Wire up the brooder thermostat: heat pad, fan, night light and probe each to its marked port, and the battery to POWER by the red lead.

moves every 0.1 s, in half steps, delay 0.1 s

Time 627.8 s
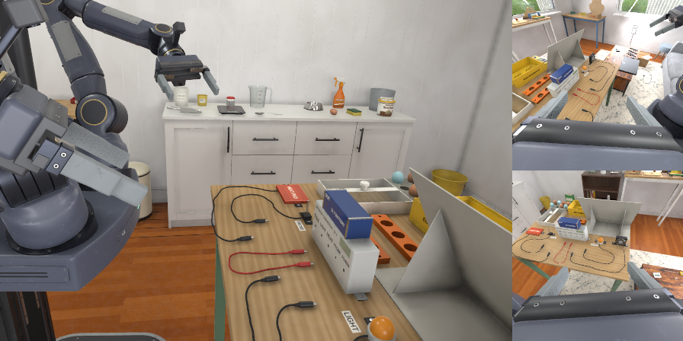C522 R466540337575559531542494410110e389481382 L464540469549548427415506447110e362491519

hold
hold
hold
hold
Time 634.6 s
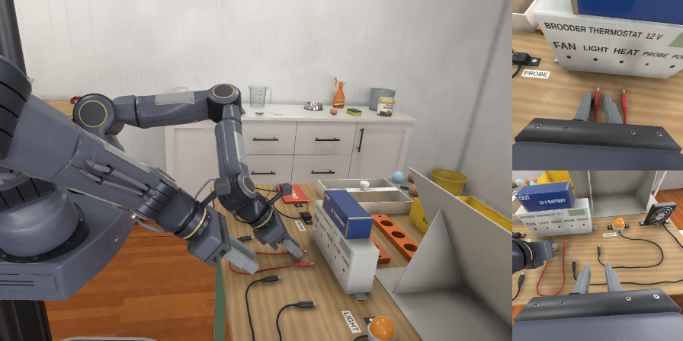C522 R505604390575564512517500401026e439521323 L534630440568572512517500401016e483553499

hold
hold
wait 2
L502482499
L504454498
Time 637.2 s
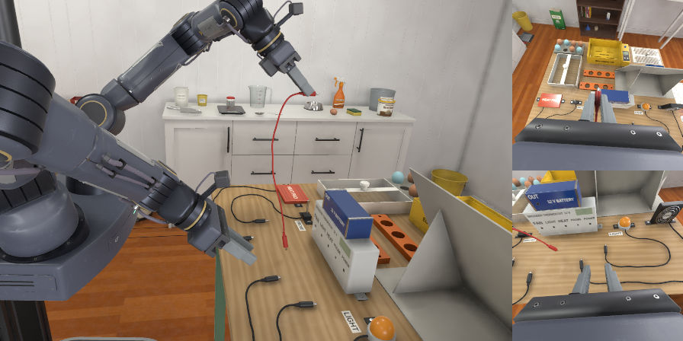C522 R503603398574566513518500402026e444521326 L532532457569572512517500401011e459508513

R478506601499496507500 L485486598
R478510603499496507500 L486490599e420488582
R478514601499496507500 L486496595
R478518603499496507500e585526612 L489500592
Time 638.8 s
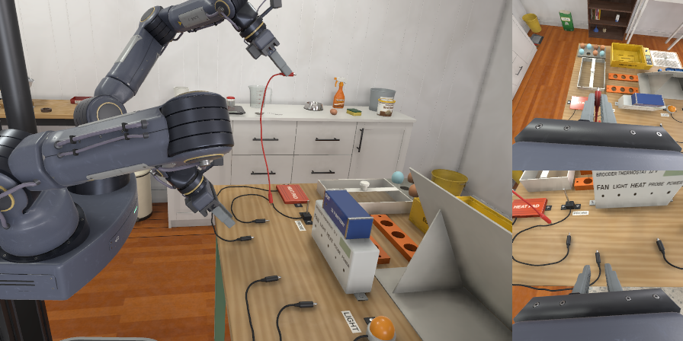C522 R491616451563576516524500403026e482538375 L524528500568572512517500401011e429504540

hold
hold
hold
hold
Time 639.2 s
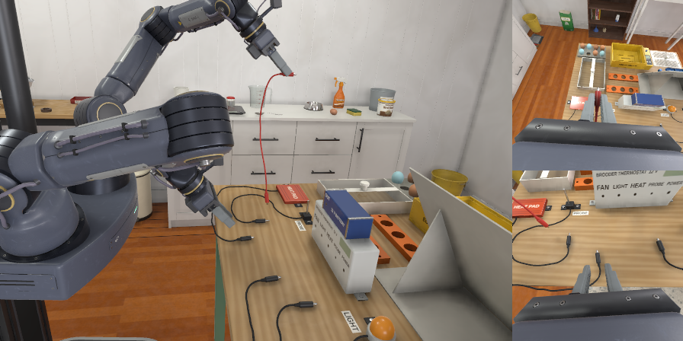C522 R491616451563576516524500403026e482538375 L524528500568572512517500401011e429504540

R506506498
R518516501501498502500
R533528506501496502500e508520508
R540540507500494500500
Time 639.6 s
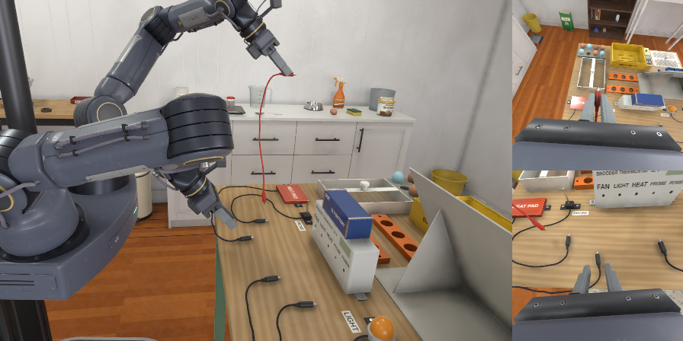C522 R493618451563576517525501403026e483538374 L524528500568572512517500401011e429504540

R543548508500494500500
R533546506500494500500
R521538504
R512528502501498502500
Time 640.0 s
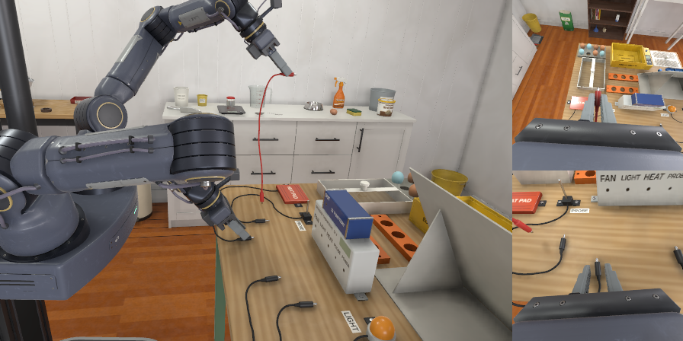C522 R500627453562576519529500404026e484545374 L524528500568572512517500401011e429504540

R506520499
R504512498
R504506498500500500500
R504506498500500500474
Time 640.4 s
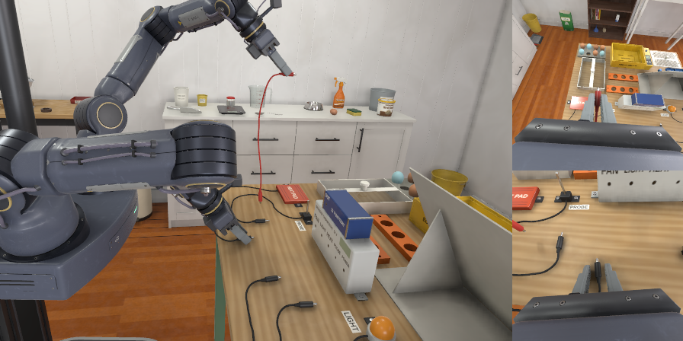C522 R501630453561576519530500405026e485548374 L524528500568572512517500401011e429504540

hold
hold
hold
hold
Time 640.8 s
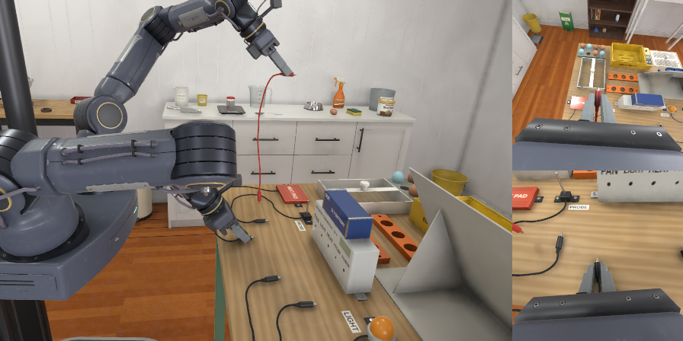C522 R501630453562576519530500404011e485548374 L524528500568572512517500401011e429504540

hold
hold
hold
hold
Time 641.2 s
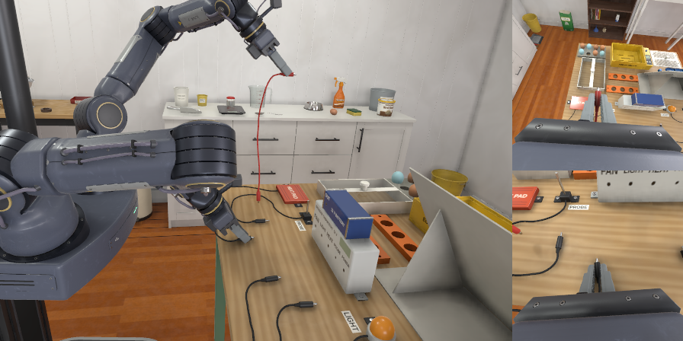C522 R501630453562576519530500404010e485548374 L524528500568572512517500401011e429504540

hold
hold
R507484497500502500500
R514464492500504500500
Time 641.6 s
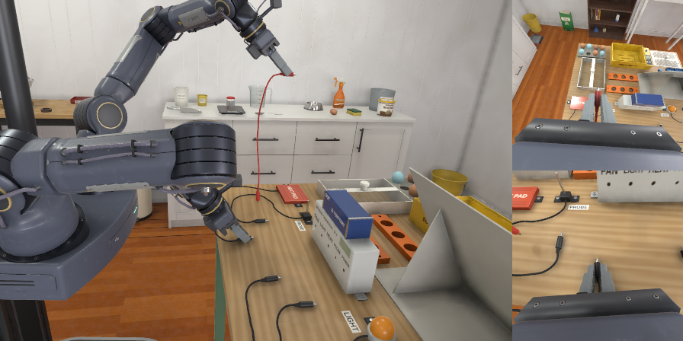C522 R501630453562576519530500404010e485548374 L524528500568572512517500401011e429504540

R530450479501506502500
R549450466501506502500
R567458458500506500500
R574470455500508500500
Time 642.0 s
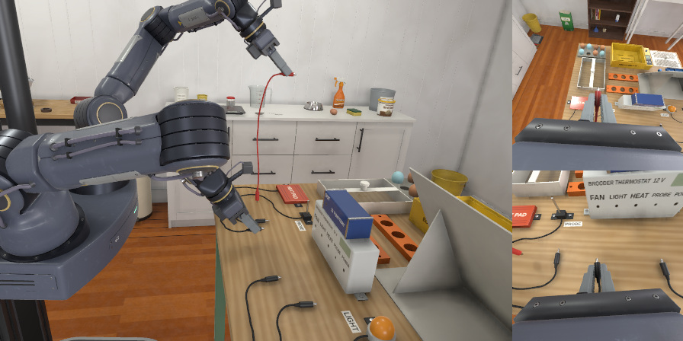C522 R509619448562577517526500403010e482540369 L524528500568572512517500401011e429504540

R580482453500508500500e486484473
R582494452500508500500
R586504452500506500500
R585510455500506500500
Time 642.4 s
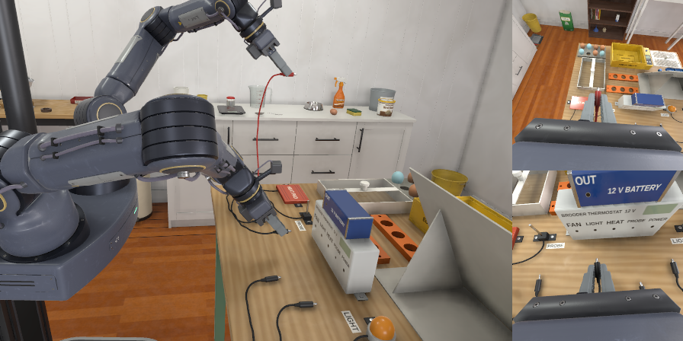C522 R526615438563577513520500402010e479537361 L524528500568572512517500401011e429504540

R572518465500506500500
R560524477500506500500
R544524486
R528518495
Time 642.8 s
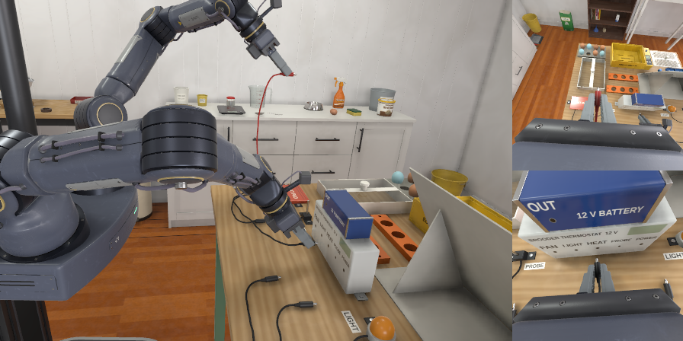C522 R540619432563577510516500401010e479539359 L524528500568572512517500401011e429504540

R514512496
R506506498
hold
hold
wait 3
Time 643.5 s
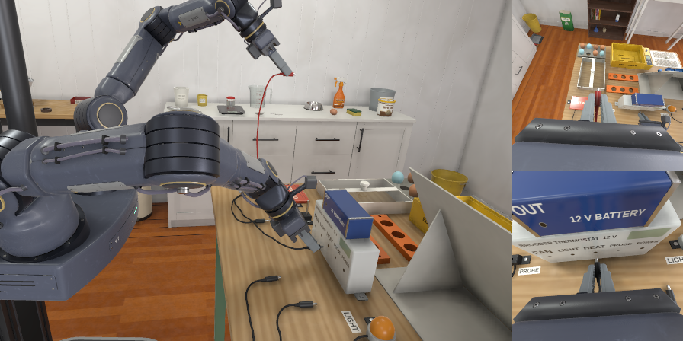C522 R542620432563577510516500401010e480541359 L524528500568572512517500401011e429504540

R512504502
R520504502
R522504501
R520504500
R517504499
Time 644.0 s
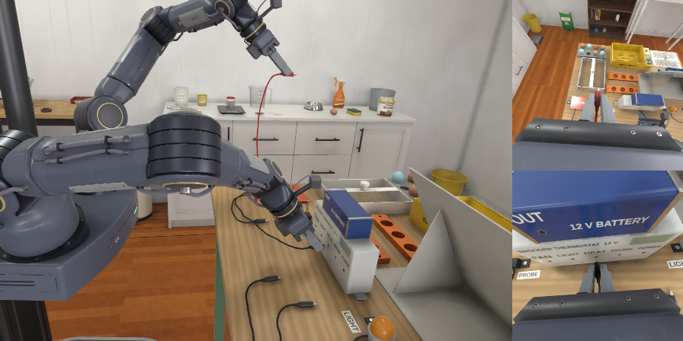C522 R545620433563577511516500401010e480542361 L524528500568572512517500401011e429504540

R519504498
R523504497
R527504497
R529502496
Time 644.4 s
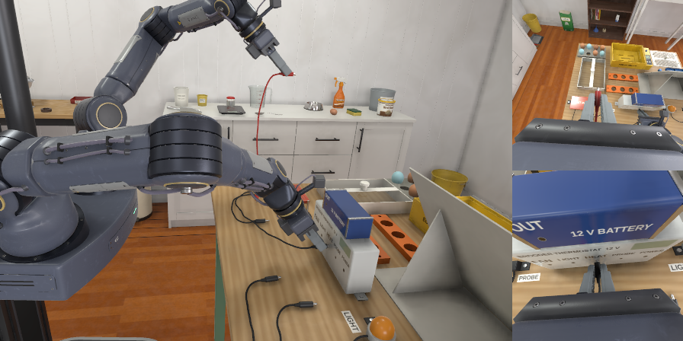C522 R547620433562578510516500401010e481543362 L524528500569572512517500401011e429504540

R527502497
R524502496
hold
hold
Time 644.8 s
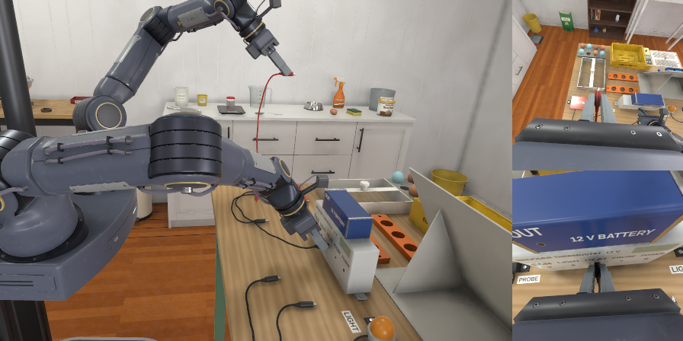C522 R548620433561578510516500401010e481543362 L524528500569572512517500401011e429504540

R516504496
R509504496
R503504497e501498502
R501504497 Le482502514
R501504497
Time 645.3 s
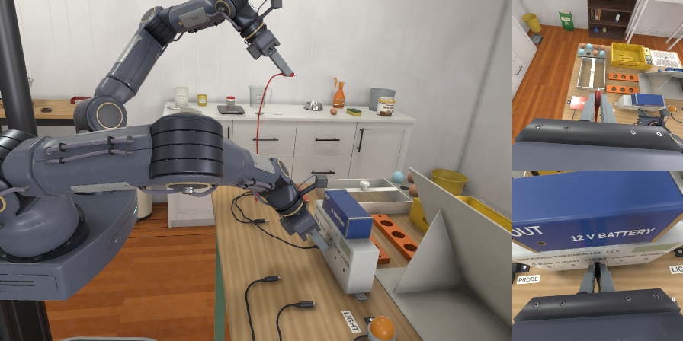C522 R548620433562577510516500401010e481543362 L524528500568572512517500401011e429504540

hold
hold
L505502496
R501504497500500500516
hold
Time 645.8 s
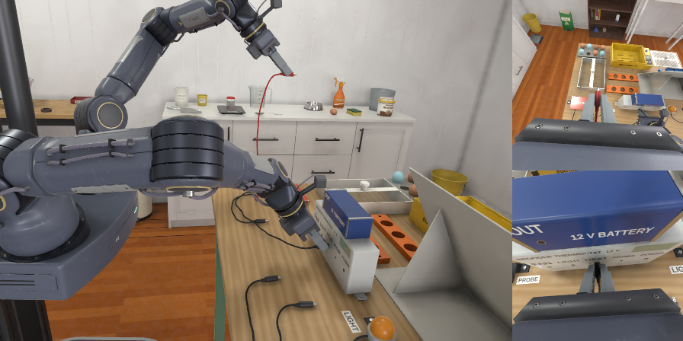C522 R548620433563577510516500401010e481544361 L524528500568572512517500401011e430505541

hold
hold
hold
hold
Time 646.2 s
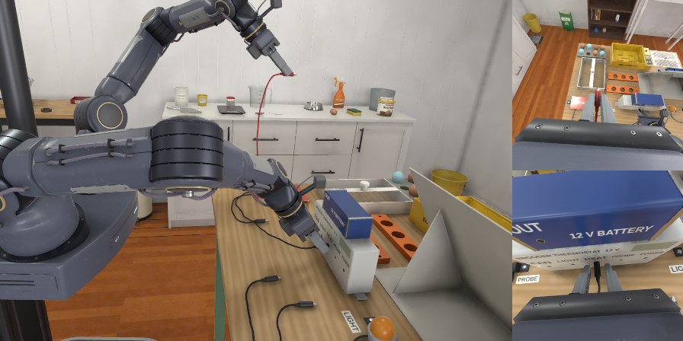C522 R547620433563577510516500401026e481544361 L524528500568572512517500401011e430505541

R499500498
R484486494
R465468484
R445460473
R427462461500496500500
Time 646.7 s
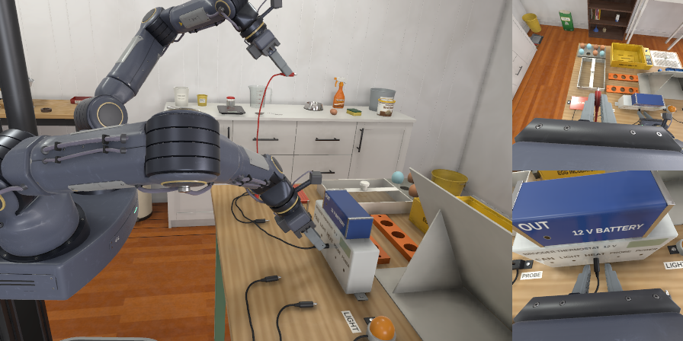C522 R543616432563577510516500401026e479540359 L524528500568572512517500401011e430505541

R415472454500494500500
R409484450500494500500
R407496446501494502500e451462451
R412506446501492502500
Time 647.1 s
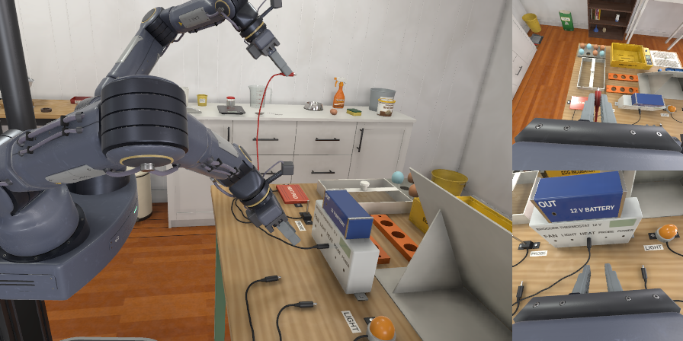C522 R525609423563576512519500402026e470529348 L524528500568572512517500401011e430505541

R421520451501492502500
R433530459500494500500
R458536472500494500500
R480536484
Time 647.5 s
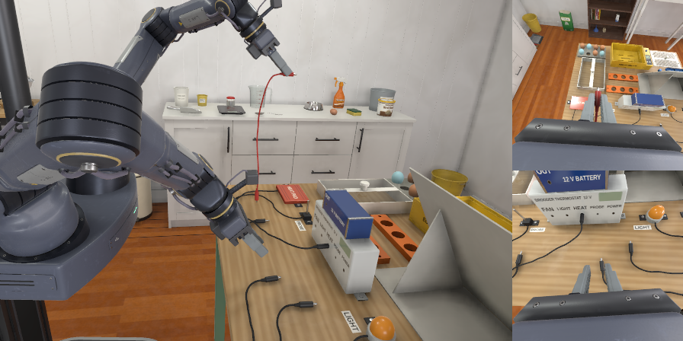C522 R508612413563576516524500403026e461527337 L524528500568572512517500401011e430505541

R493526494501498502500
hold
hold
hold
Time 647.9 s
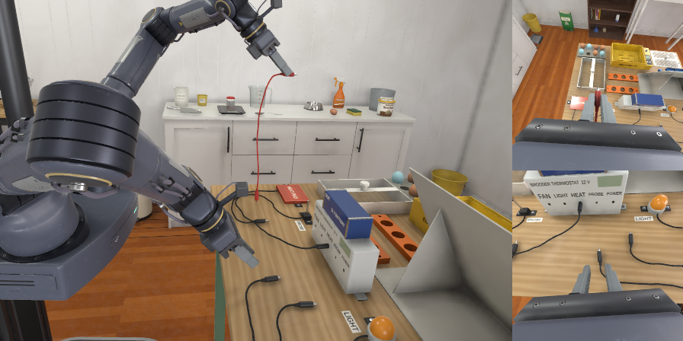C522 R505616411562577517527501404026e461530335 L524528500568572512517500401011e430505541

hold
R520516500
R538528501
R545542505500498500500
R544546505
